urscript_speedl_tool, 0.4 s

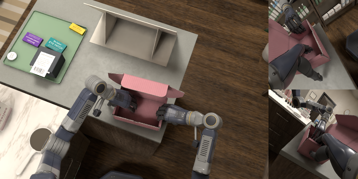R 129 1164 275, -42 90 13, -86 -44 27, 5, tips 16 38 122, 21 57 124, 4 59 124, -12 62 120, -28 66 109. L -55 1189 339, -7 100 4, -98 -8 20, 96, tips 15 12 123, 21 -106 124, 4 -106 126, -12 -106 122, -28 -105 102. Base. Camera 2096, 0 94 34, 100 0 0

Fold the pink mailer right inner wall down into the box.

speedl(in_tool([0.000, -0.001, 0.002, 0.37, 0.01, 0.01]), a=5) # right
rq_move(254) # right
set_thumb([0.000, 0.000, 0.000]) # right
set_index([0.000, -0.003, 0.001]) # right
set_middle([-0.001, -0.003, 0.000]) # right
set_ring([0.000, -0.004, 0.000]) # right
set_little([0.000, 0.000, 0.000]) # right
speedl(in_tool([0.000, 0.000, 0.000, 0.00, 0.00, 0.00]), a=5) # left
rq_move(0) # left
set_thumb([0.000, 0.000, 0.000]) # left
set_index([0.000, 0.000, 0.000]) # left
set_middle([-0.003, -0.001, -0.002]) # left
set_ring([0.000, 0.000, 0.000]) # left
set_little([0.000, 0.000, 0.000]) # left
set_base([0.000, 0.000, 0.000])
